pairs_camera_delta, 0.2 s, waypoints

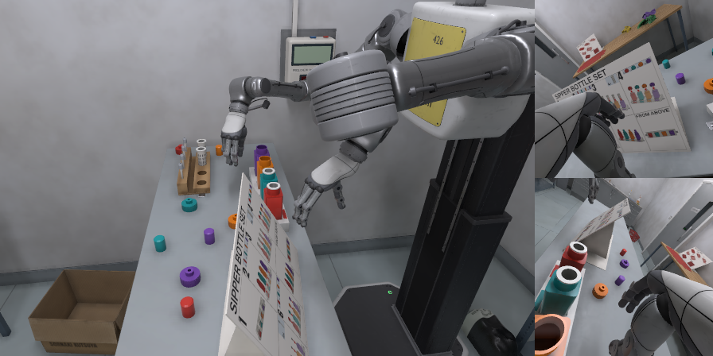R -102 -70 1162, -1 88 48, -31 46 -83, 52, tips 13 17 134, 25 85 136, 7 85 136, -11 44 71. L 127 76 830, 0 86 51, 89 -23 40, 104, tips 9 10 133, 25 -112 135, 6 -113 135, -11 -113 131. Base. Camera 696, 1 -86 -51

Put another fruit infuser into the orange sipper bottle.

R: position x=-49 y=-16 z=+40 rotation rx=+0.5 ry=+5.9 rz=+3.8 grip=-1 thumb thumb_x=+0 thumb_y=+0 thumb_z=+0 index index_x=+0 index_y=+0 index_z=+0 middle middle_x=+0 middle_y=-1 middle_z=+0 ring ring_x=+0 ring_y=+0 ring_z=+0 | L: position x=+1 y=+0 z=+0 thumb thumb_x=+0 thumb_y=+0 thumb_z=+0 middle middle_x=+0 middle_y=+0 middle_z=+0 ring ring_x=+0 ring_y=+0 ring_z=+0 | base forward=+0 left=+0 turn_left=+0.0
